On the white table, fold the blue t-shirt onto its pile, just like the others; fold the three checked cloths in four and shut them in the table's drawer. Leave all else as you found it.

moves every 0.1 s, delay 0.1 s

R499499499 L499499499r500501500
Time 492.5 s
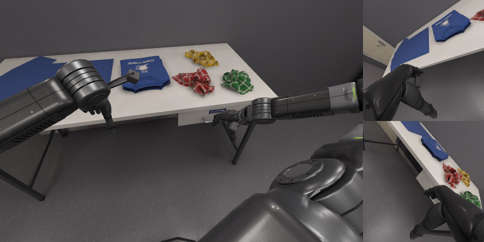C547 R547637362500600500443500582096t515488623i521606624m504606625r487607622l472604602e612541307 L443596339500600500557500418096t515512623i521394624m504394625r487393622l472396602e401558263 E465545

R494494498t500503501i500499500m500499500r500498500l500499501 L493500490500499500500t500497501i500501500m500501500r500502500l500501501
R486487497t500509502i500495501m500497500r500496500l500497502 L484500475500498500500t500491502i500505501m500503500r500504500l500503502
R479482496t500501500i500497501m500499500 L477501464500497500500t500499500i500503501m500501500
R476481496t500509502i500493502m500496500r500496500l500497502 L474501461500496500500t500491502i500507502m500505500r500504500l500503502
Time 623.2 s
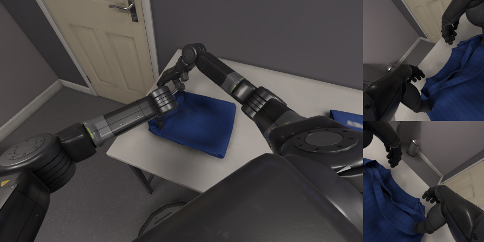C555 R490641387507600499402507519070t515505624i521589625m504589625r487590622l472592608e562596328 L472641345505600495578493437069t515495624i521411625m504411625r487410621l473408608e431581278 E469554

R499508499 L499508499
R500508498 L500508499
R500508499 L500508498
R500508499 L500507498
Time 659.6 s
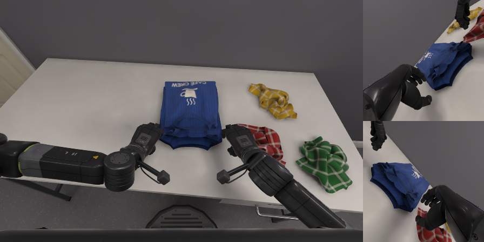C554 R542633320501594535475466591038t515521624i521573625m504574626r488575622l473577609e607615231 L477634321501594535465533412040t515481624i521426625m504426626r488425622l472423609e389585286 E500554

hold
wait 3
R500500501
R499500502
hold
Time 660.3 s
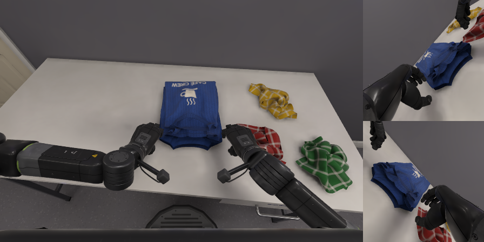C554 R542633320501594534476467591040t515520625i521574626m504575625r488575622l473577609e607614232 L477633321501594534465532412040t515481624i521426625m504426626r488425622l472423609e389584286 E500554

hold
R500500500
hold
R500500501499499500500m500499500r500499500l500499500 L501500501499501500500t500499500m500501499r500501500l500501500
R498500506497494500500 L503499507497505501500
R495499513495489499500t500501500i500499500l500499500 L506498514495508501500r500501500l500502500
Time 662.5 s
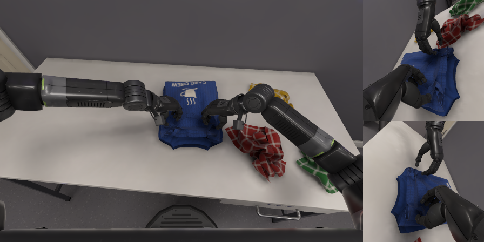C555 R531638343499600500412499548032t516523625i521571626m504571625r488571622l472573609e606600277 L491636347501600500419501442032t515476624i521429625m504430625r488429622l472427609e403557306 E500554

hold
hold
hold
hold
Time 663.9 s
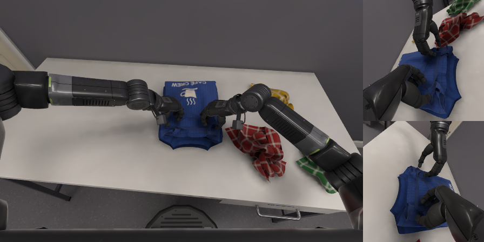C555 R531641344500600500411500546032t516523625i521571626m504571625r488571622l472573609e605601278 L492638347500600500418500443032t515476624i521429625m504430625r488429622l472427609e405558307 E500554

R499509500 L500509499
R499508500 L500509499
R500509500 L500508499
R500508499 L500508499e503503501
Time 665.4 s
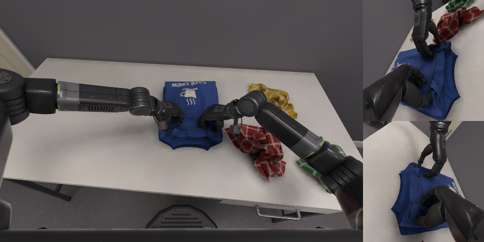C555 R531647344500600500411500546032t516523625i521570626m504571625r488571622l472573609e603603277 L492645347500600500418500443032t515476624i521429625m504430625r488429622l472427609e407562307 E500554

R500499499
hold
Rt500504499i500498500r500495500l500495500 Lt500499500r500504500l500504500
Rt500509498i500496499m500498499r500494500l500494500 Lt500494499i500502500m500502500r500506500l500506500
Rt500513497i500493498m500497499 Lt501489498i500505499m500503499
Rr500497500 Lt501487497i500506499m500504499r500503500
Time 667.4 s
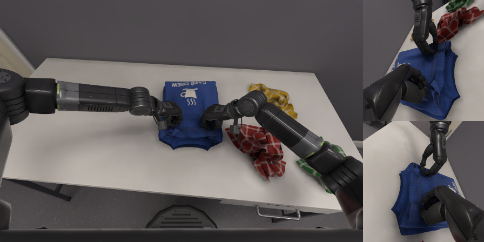C555 R531647344500600500411500546001t516543621i521558624m504560624r488557622l472559609e603603277 L492645347500600500418500443000t515457621i521442624m504442624r488443622l472441609e406561307 E500554

Lt501497499i500504499r500502500
Lm500501500
Ri500497500 Lt501496499m500501500
Rm500499500 Ll500501500
Rt500503499r500499500l500499500 Lm500501500r500501500
Ri500497499 Lt501496499i499504499
Rt501504499i500496499m500499500r500498500 Lm500501500l501501500
Lt501495499r500501500
Rm500498500l501499500 Li500505499m500501500l500501500
Rt500505499 Lt501495498r500501500l500501500
Rl500499500 Lt501495498i500507498m500501500r500501500l500501500
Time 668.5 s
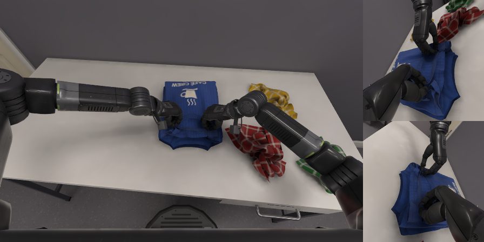C555 R531647344500600500411500546000t516543622i521557625m504558624r488555622l473557609e603603277 L492645347500600500418500443000t515456622i521442625m504445624r488446622l472444609e406561307 E500554

Ri499495498m500498499r500499500l500499500 Lt501494498m500501500r500501500l500501500
Rt500505498r500498500l500498500 Lr500501500l500501500
Lm500501500
R500497499 L500498498r500501500
R500492499 L500494498
R500488498 L500490498l500501500
R500487497 L499489497
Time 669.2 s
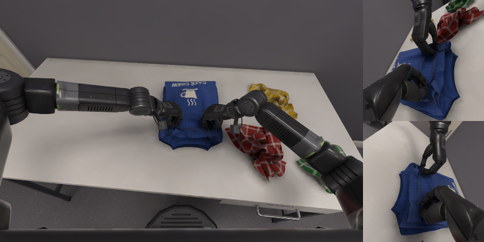C555 R531646344500600500411500546000t515544622i521557625m504558624r488554622l473555609e604603277 L492644347500600500418500443000t515456622i521442625m504446624r488448622l472446609e406561307 E500554

R499487496 L499489496
R499487496 L499489495
R499487495 L500489495
R500488495 L500489493
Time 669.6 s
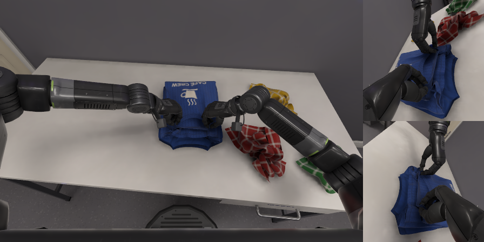C555 R530641343500600500411500546000t515544622i521558625m504557624r488553622l473555609e605601277 L492640346500600500418500443000t515456622i521442625m504446624r488448622l472446609e405559306 E500554

R499490495 L500491494
R499494497
hold
hold
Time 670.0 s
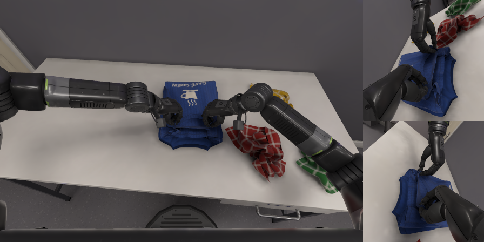C555 R530638342500600500411500546000t515544622i521557625m504557624r488553622l473555609e606600278 L492637344500600500418500443000t515456622i521442625m504446624r488448622l472446609e404558306 E500554

hold
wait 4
R500493496 L499494496
R500488494 L499489493
R500485493500500499500 L499486491
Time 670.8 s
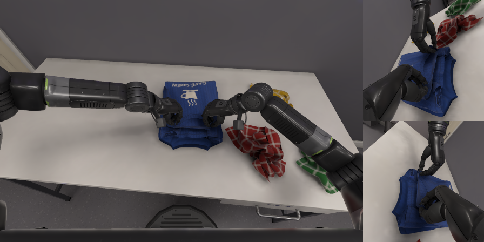C555 R530637342500600500411500546000t515544622i521557625m504557624r488553622l473555609e606600277 L492637344500600500418500443000t515456622i521442625m504446624r488448622l472446609e403557306 E500554

R500487492 L499488491
R499490492 L499492490
R500495491 L499495489
R500500489 L499500488e497500498
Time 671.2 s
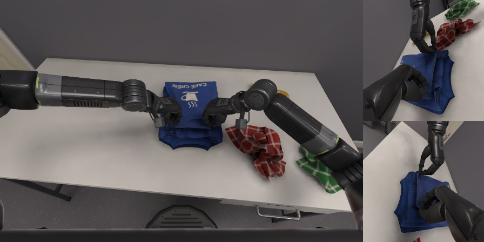C555 R530632339501600500411500546000t515544622i521557625m504557624r488553622l473555609e607598278 L491632341500600500418500443000t515456622i521442625m504446624r488448622l472446609e401555305 E500554

R500504488 L499504488e497503498
R499507489 L500507488e497506498
R500510490 L499509488e498508498
R500511492 L500510491
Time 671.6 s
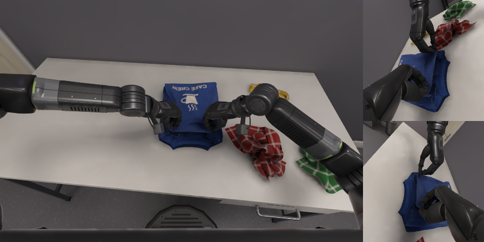C555 R530634335501600500411501546000t515544622i521557625m504557624r488553622l473555609e609599275 L491633336500600500418500443000t515456622i521442625m504446624r488448622l472446609e400557304 E500554

R500512494 L500511493
R500513495 L500512494
R500512495 L500510495
R500508496 L499506496
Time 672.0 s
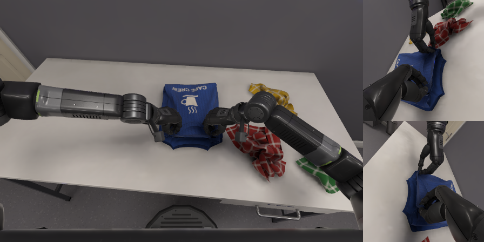C555 R530639333501600500411501546000t515544622i521557625m504557624r488553622l473555609e609601272 L491638333500600500418500443000t515456622i521442625m504446624r488448622l472446609e400560303 E500554

L500502498
hold
L500499499
hold
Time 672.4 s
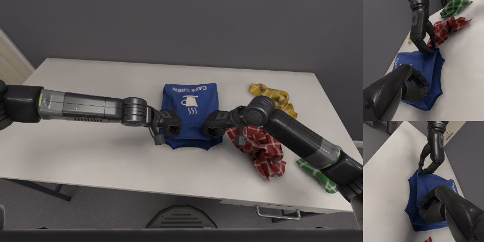C555 R531641332501600500411501546000t515544622i521557625m504557624r488553622l473555609e610601271 L491640333500600500418500443000t515456622i521442625m504446624r488448622l472446609e400562303 E500554

hold
R500503499 L499504498
R501507498 L498508498
R501510497 L497511497
R501510497m500499500 L498510498
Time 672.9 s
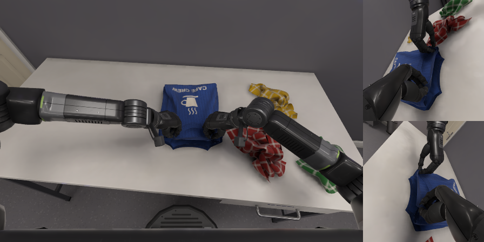C555 R531643332501600500411500546000t515544622i521557625m504557624r488553622l473555609e609602271 L491642332500600500418500443000t515456622i521442625m504446624r488448622l472446609e400563303 E500554

R501510497 L498510497
R501509498 L498509497
R501505498 L498506498
hold
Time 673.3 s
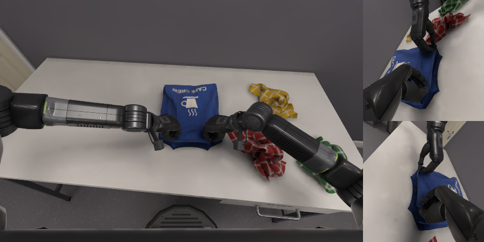C555 R531647331501600500411500546000t515544622i521558625m504557624r488553622l473555609e609603269 L490646332500600500418500443000t515456622i521442625m504446624r488448622l472446609e400566302 E500554

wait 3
Lt501497499i499506499r500499500l500499500
L499499499t500504501i500502500m500497501r500495500l500495500
R501499499t500502499i500496499r500502500l500502500 L499498499t500508502i500499500m500495501r500493500l499493500
Rt500496501i500499500m500501501r500504500l500504500 Lt500508502m500495501r500494500l500494500
Rt500492502i500501500m500502501r500506500l500506500 Lt500506501
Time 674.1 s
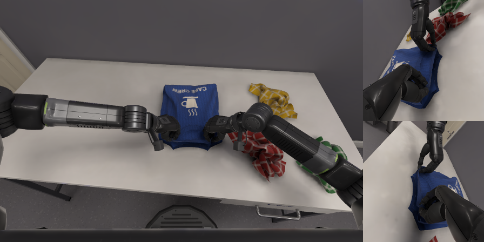C555 R531647331501600500411501546000t515544622i521558625m504557624r488554622l473556609e610603269 L490647332500600500418500443003t515461624i521442625m504444625r488444621l472442609e399567302 E500554

Rt500489503i500504501m500504501r500507500l500506500 L499499499t500504500i500498500m500498500r500497500l501497500
R500498498t500492502m500505501l500505500 Lt500503500i500498500m500497500r500497500l500497500
Li500498500
Rm500503501
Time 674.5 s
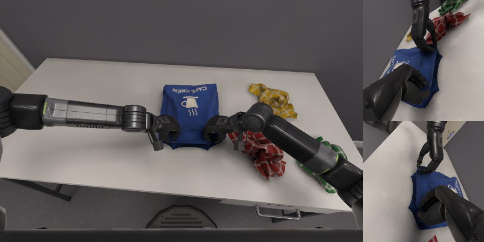C555 R532647331501600500411501546012t515533625i521560626m504560625r488561622l473563609e610603269 L490647332500600500418500443012t515467624i521440625m504440625r488439621l472437609e399567302 E500554

Rt500498500i500502500m500503501r500502500l500501500 Lt500502500i500498500m500497500r500498500l500498500
R500499499t500498500i500503500m500504500r500502500l500502500 L499498499t500502500i500498500r500498500l500498500
Rm500504500 Li500498500r500498500
hold
Rt500498500i500502500m500503500r500502500l500502500 Lt500503500i500497500m500498500r500497500l500497500
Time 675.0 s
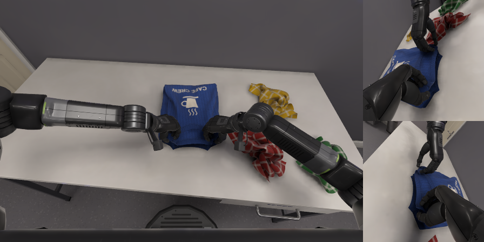C555 R532647331501600500411501546019t515531625i521564626m504565625r488564622l472566609e610602268 L489646332500600500418500443018t515469625i521437625m504436625r488436621l472434609e399566302 E500554

R500499499t500497500m500503500r500503500l500503500
L499499498m500498500
R500498499
Rt500498500i500502500m500503500r500502500l500502500 Lt500502500i500498500m500497500r500498500l500498500
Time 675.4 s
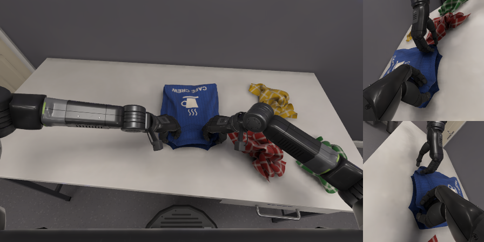C555 R532647331501600500411501546024t515528625i521565626m504568625r488566622l472569609e610602268 L489646332500600500418500443023t515472625i521434625m504434625r488434621l472432609e399566302 E500554

Rt500498500i500503500r500503500l500502500 Ll500497500
R500499499m500501500 L499498499t500502500i500498500r500498500
Rm500499500
hold
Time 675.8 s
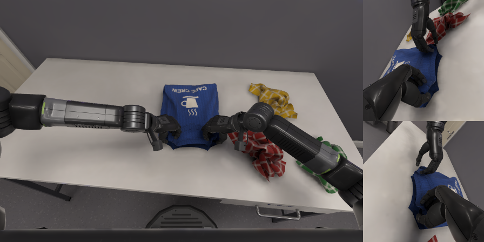C555 R532647331501600500411501546028t515526625i521568626m504570625r488569622l472570609e610602268 L489646331500600500418500443027t515474624i521432625m504432625r488432621l472429609e399566301 E500554

hold
R501493498t500499500l500501500 L499494499t500501500
R502487497 L498488498i500499500m500499500r500499500
R503483497 L497484498
R503483498t500499500i500501500r500501500l500501500 L496484498e497487500
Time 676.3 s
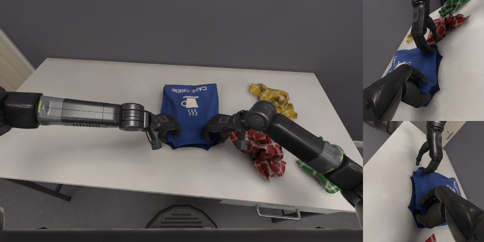C555 R533644330501600500411501546028t515525625i521568626m504569625r488569622l472571609e611601268 L489643331500600500418500443029t515475624i521431625m504431625r488431621l472429609e398565301 E500554

R506483499501501501500 L493485499
R511483499501503502500 L487485502501499498500
R518484500502506504500 L480485504503498496500
R523485501504508506500 L474484505505497494500
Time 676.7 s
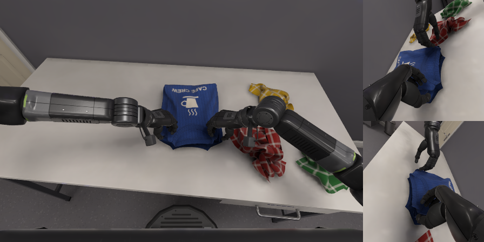C555 R536637330499600501412498548029t515525625i521569626m504569625r488570622l472572609e614598268 L485637332502600501418502442029t515475624i521431625m504431625r488430621l472429609e395560300 E500554

R528485501505509507500 L469485507505497493500
R530485501505510507500 L467485508505497493500
R531485503505511507500 L467485509505498493500
R531485503505511507500e522473475 L467485508505498493500
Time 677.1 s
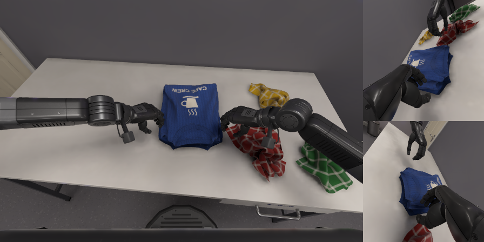C554 R547631331490599509420486559029t515525625i521569626m504569625r488570622l472572609e623592258 L473631336511599509422514440029t515475624i521431625m504431625r488430621l472429609e383558289 E500554

R531485503505510507500 L466486509505497493500
R529486502505509506500 L468487508505497494500
R519491501504506504500 L479491505503498496500e491490486
Le498495496
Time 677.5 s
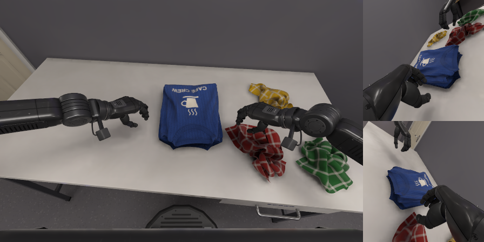C554 R559625333483597518431475568029t515525625i521569626m504569625r488570622l472572609e631581249 L460626339520597516426526438029t515475624i521431625m504431625r488430621l472429609e374554278 E500554

hold
hold
hold
hold
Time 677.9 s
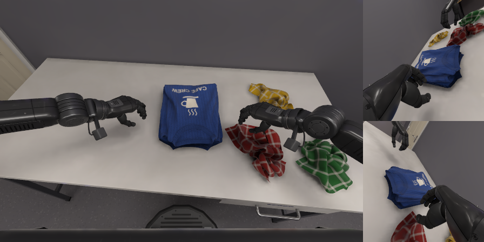C555 R560626333482597519432474568029t515525625i521569626m504569625r488570622l472572609e632578247 L460626340520597516426526438029t515475624i521431625m504431625r488430621l472429609e374553277 E500554

Li500499500
Lt515494500i500489501m500495502r500499500
Lt540476492i502465497m500478504r499487502l499495500
Lt550456477i504446486m500446497r497460499l496484498
Lt534443462i505443473m500432482r496445490l490463488
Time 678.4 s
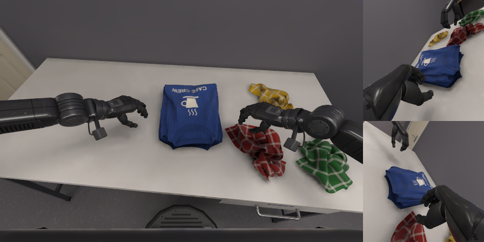C554 R560625333482597519432474568029t515525625i521569626m504569625r488570622l472572609e632579247 L460626340520597516426526438034t534468624i522416626m504423628r487427622l472428609e374553277 E500554

Lt501442456i503465479m500446476r496443474l490459481
Li501486489m500477485l494473483
Lt487485489i501494493m500490491l498488490
Lt493496499m501494494r500496495l499494494
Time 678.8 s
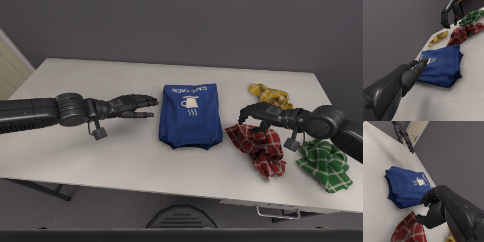C554 R560625333482597519432474568029t515525625i521569626m504569625r488570622l472572609e632579247 L460626340520597516426526438028t563400575i526361602m504353608r483359602l461384593e374553277 E500554

Rm500501500 Ll499495495
Rt515507500i501512501m500506502r500501500
R500499500t540524492i503538496m500522504r499512502l499504500
Rt550544477i504557484m500554497r497539499l494518497 Lt501501500
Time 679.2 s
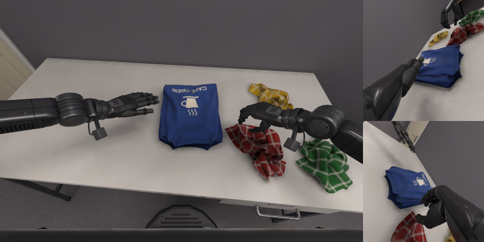C554 R560625333482597519432474568031t519526625i521572626m504571626r488570622l472572609e632579247 L460626340520597516426526438029t556396574i527357597m505347602r482356597l460378586e374553277 E500554

Rt534557461i505556473m500568482r496555489l491532490
Rt500558456i503531480m501554476r496557474l490540481 Lt499500500
Rt489536471i501513489m501523485l494530481 Lt499500500
Rt489515489i500506493m500510490
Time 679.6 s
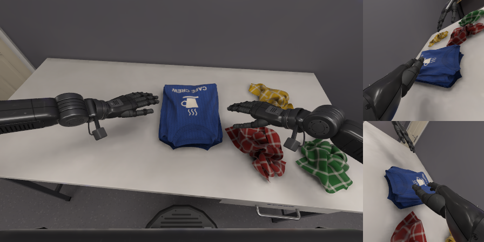C554 R560625333482597519432474568037t570587586i526637604m504642613r483628612l463605600e632579247 L460626340520597516426526438030t556397574i527357597m505347602r482355597l460377585e374553277 E500554

Rt493503500m500506494r500505495l499507493
R499500502500501500500t496502500 L501500502501499500500
R495505517501503501500m500502498 L506505515502496499500
R490511533502506502500 L512511529503493498500
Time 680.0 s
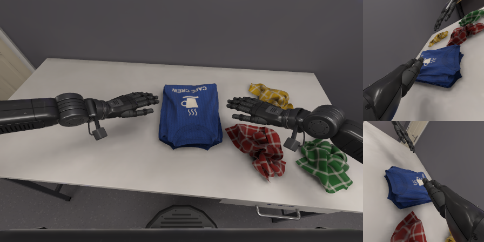C554 R560626334482597519432474568030t557603575i526643597m504653602r483645597l460623585e632579247 L460626340520596517426526438029t555396574i527357597m505347602r482355597l460377585e374553277 E500554

R488515543503507503500 L516514537503492497500
R488515545504508503500t501500500 L518514540504491497500
R488514544505508503500 L517514539504491497500
R487514543505508502500t499500500 L517514537504491497500
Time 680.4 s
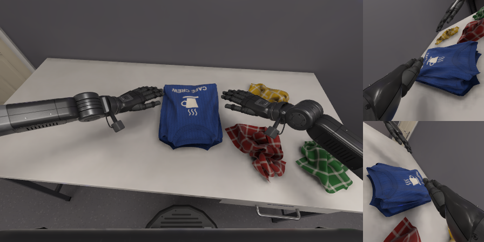C555 R556631349480595524439469573030t556604575i526643597m504653602r483645597l460623585e623593256 L466631353521595522434531432030t555396574i527357597m505347602r482355597l460377585e380565283 E500554

R487513543504508502500t497501500 L516513537505490497500
R488513543504508503500 L517513537505490497500
R488514541505508503500t499501500 L517514536505491497500
R488515540505507502500t501500500 L517514535504491497500e531528512
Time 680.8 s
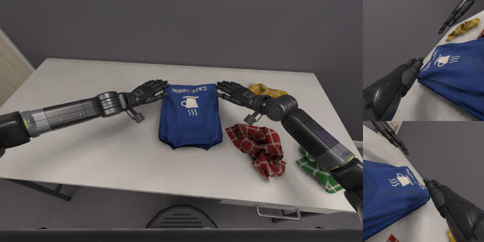C555 R550637367480593530449463578029t555604575i526643597m504653602r483645597l460623585e611603266 L473637369522593530445537425030t555396574i527357597m505347602r482355597l460377585e390579289 E500554

R488515535504506501500 L516514530503492498500
R489515531502506501500t499500500 L515514526503494499500
R488517525501505500500t500500499 L514516520502496499500
R488517521501504500500t501500500 L513516517501496499500
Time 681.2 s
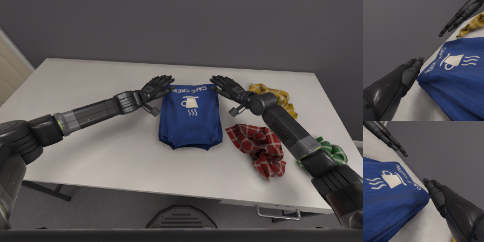C555 R545643382480591536457459580029t555604575i526643597m504653602r483645597l460623585e598609275 L479643382521591536454541422030t555396574i527357597m505347602r482355597l460377585e402589294 E500554

R489517519501503500500t501500500 L513517514501496500500
R491516518501503500500 L512516512501497501500
R493514514501503500500 L509515510
R494514509t501500500 L506513508500499500500
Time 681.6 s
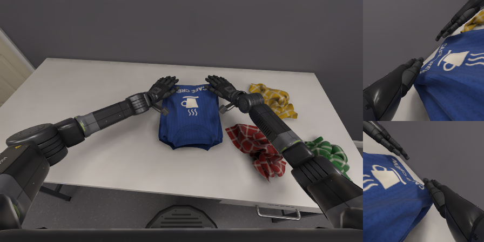C555 R541651391481591537461458582029t556604574i526643597m504653602r483645597l460623585e589610281 L484650389520591537458542420030t555396574i527357597m505347602r482355597l460377585e413595296 E500554

R497512504 L503513503
R499511501t499500500 L501511500
R500511500t497501500 L500511500
R500511500t496501500 L500510501
